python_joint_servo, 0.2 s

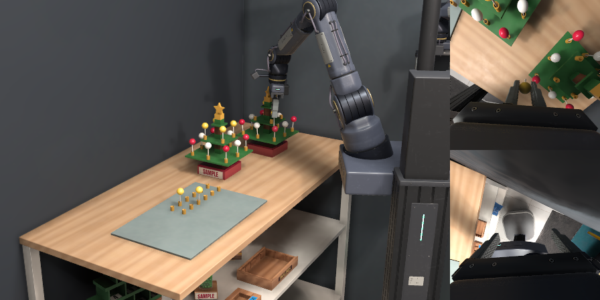R joints -24 9 5 103 -19 79 35, 358 -119 360, 0 0 -100, 0 -100 0, 110. L joints 8 13 -33 108 -17 49 66, 327 463 201, -4 6 -100, 100 9 -4, 23. Torso joints 573. Base. Camera -2098 464 962, 93 7 -35, 8 -100 0
right.servo_j([-0.426, 0.154, 0.094, 1.806, -0.323, 1.373, 0.615])
right.gripper.move(0.110)
left.servo_j([0.132, 0.232, -0.569, 1.878, -0.292, 0.861, 1.158])
left.gripper.move(0.023)
torso.move(0.573)
base.move(0.000, 0.000, 0.000)

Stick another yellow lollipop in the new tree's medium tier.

left.servo_j([0.082, 0.333, -0.526, 1.729, -0.246, 0.945, 1.223])
left.gripper.move(0.022)
